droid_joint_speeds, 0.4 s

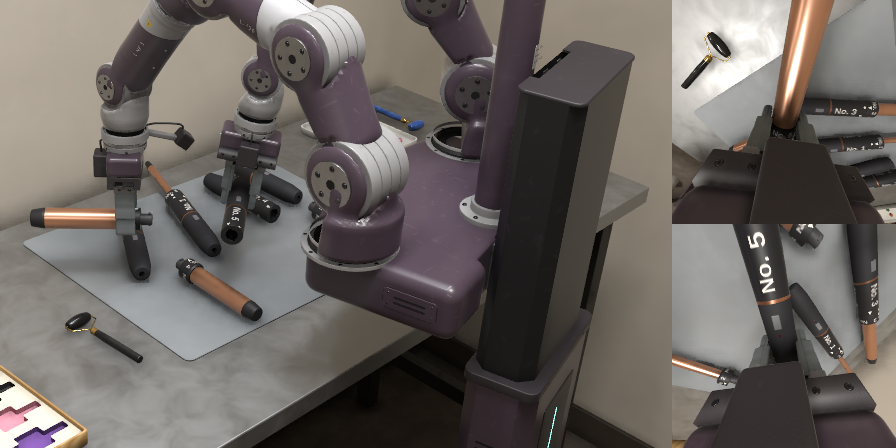R joints -23 30 14 120 5 7 -101, 390 -47 942, 14 7 -99, 87 48 15, 34. L joints -7 28 32 84 -4 38 46, 468 146 957, -3 4 -100, 58 -82 -5, 34. Torso joints 764. Base. Camera -497 1322 1814, 40 -78 -49, -87 -49 7

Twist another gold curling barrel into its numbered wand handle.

[-0.31, -0.89, 1.33, -0.65, -1.71, 0.14, 2.92, 1.00, -0.01, 0.03, -0.02, -0.04, -0.03, 0.08, 0.32, 1.00, 0.000, 0.000, 0.000, 0.000]
